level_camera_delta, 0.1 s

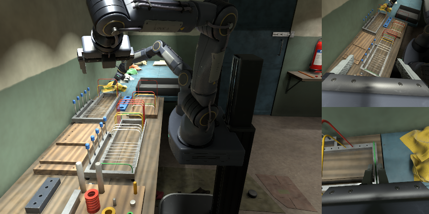R -364 493 1573, -53 85 2, 4 0 100, 13. L -158 137 611, -25 64 72, 94 0 33, 110. Base. Camera 1445, 0 39 92, 100 0 0

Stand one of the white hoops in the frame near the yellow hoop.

R513467492500501498500 L500500500500500500500 B500500500
